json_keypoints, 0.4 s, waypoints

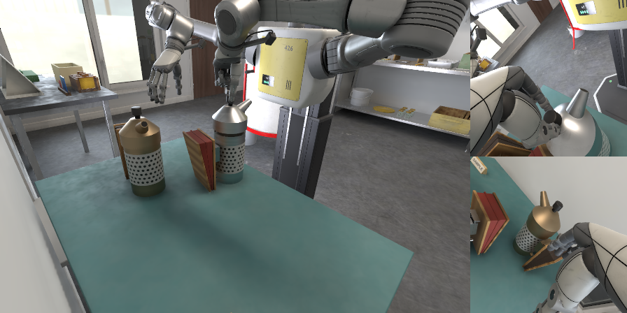R 523 -141 243, 0 0 -100, 91 42 0, 103, tips 9 -8 133, 25 111 135, 6 111 135, -11 111 131. L 451 87 277, -1 0 -100, 44 90 0, 9, tips 16 -32 134, 17 -67 135, 7 -49 68, -12 -47 60. Camera 920 630 461, -60 -65 -47, -75 66 4
{"right": {"points": [522.8, -141.5, 362.9, 467.4, -167.0, 242.8, 578.7, -115.4, 243.1], "thumb": [9.1, -8.1, 133.1], "index": [25.3, 110.6, 135.4], "middle": [6.2, 110.9, 135.4], "ring": [-11.2, 111.0, 131.5]}, "left": {"points": [452.3, 86.7, 396.9, 457.1, 100.1, 276.8, 444.2, 73.7, 277.0], "thumb": [15.6, -32.2, 133.8], "index": [17.1, -66.7, 135.1], "middle": [7.2, -49.0, 67.6], "ring": [-11.6, -46.8, 60.1]}}

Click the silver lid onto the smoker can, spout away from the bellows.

{"right": {"points": [522.2, -141.7, 363.0, 467.1, -167.3, 242.8, 578.3, -115.8, 243.3], "thumb": [8.8, -7.5, 133.0], "index": [25.2, 110.8, 135.9], "middle": [6.2, 111.1, 135.4], "ring": [-11.2, 111.2, 131.4]}, "left": {"points": [450.6, 88.2, 378.4, 455.2, 96.8, 258.3, 446.1, 79.0, 258.4], "thumb": [20.6, -70.2, 116.8], "index": [23.6, -29.5, 116.1], "middle": [7.1, -48.1, 68.2], "ring": [-11.6, -46.9, 60.2]}}
